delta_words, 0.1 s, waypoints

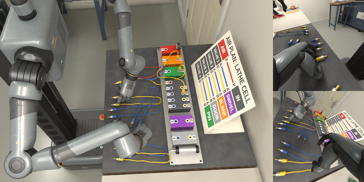R -30 1002 388, -1 100 0, 54 0 84, 39, tips 17 9 116, 27 84 117, 6 44 75, -13 40 67. L -149 1135 689, -46 88 8, 1 -9 100, 18, tips 18 -22 108, 26 -68 108, 6 -44 75, -13 -40 66. Base. Camera 1137, -4 84 54, 100 5 0

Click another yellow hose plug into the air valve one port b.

R left 1 away 1 open 1t500500500i500500500m500500500r500500500 L up 1 near 1 tipaway 0 close 8t500496500i500507500m500500500r500500500 B500500500
